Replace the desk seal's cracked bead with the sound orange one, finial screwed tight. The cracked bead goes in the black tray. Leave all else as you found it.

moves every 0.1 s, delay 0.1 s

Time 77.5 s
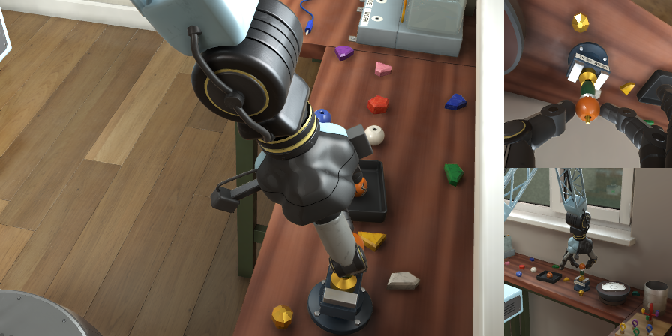C543 R527639372540591507486498599030t500472676i530595677m500525678r470595676e432482366

Ri500517491r500519490
Rt500496500i500517490m500504500r500523486
Rt500499500i500514490
Ri500510493
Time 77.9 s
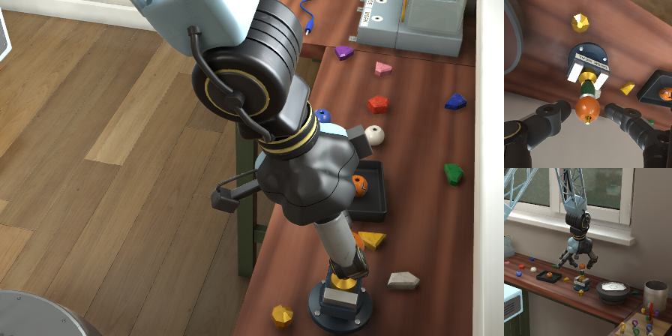C543 R527640372540591507486498599042t500466676i530611668m500531678r470615665e432482366

Ri500512490r500505496
hold
R499498500i500506495r500505496
R499490500r500505496
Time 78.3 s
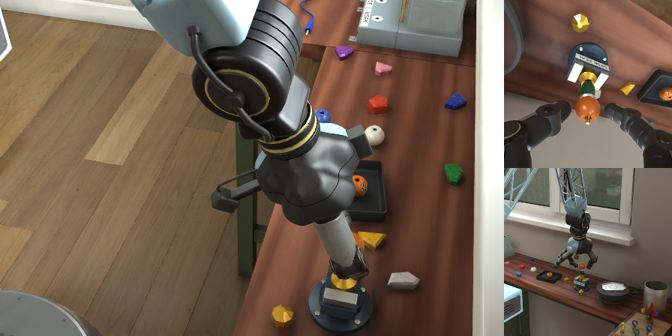C543 R527639372540591507486498599042t500466676i530622659m500531678r470620662e432482366

R500482500r500504496
R500476500
R499476500t500501500m500499500r500503497
R496483498499497503500t500502500m500496499r500503497
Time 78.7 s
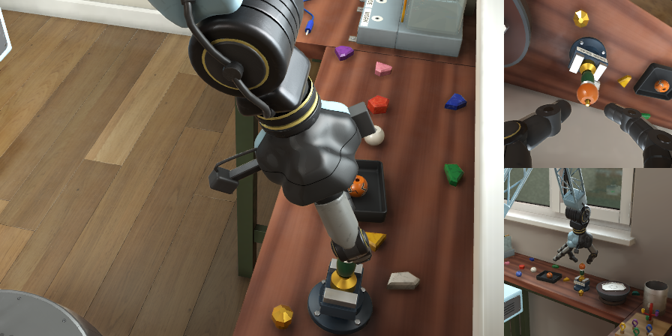C543 R527631372540591507486498599042t500466676i530625657m500531678r470621661e427478368

R491495497498494506500t500501500m500499500r500504496
R485515495496489511500t500502499m500496499
R479531493494485514500t500500501m500501500r500505496
R477540492494484516500
